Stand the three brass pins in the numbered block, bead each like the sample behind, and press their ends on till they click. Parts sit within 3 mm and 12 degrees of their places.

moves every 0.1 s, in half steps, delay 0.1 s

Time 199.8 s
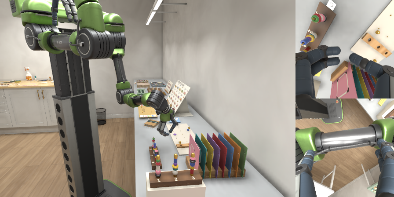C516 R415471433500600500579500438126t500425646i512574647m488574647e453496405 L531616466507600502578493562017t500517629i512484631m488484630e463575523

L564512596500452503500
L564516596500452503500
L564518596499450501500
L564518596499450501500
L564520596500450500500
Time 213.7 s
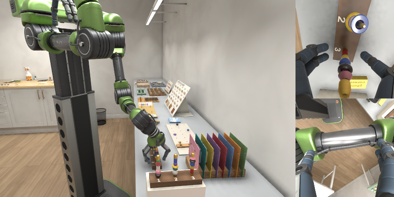C516 R415471433500600500579500438126t500425646i512574647m488574647e453496405 L509639435500600500599500515065t500541640i512460641m488460641e460572512

L499512501
L500510503
L500510503
L500510503
L497512503
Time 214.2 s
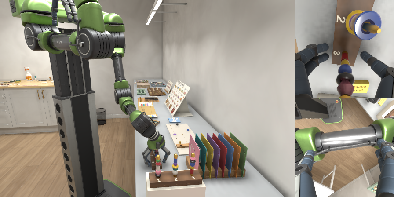C516 R415471433500600500579500438126t500425646i512574647m488574647e453496405 L509641435500600500599500515065t500541640i512460641m488460641e460572512

L497516503
L499518504
L499522504
L499524507
hold
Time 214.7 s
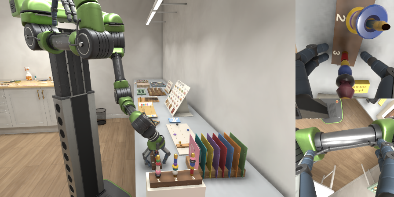C516 R415471433500600500579500438126t500425646i512574647m488574647e453496405 L509642434501600499599499515065t500541640i512460641m488460641e460571511

L498524509
hold
hold
hold
L496498510
L496468510
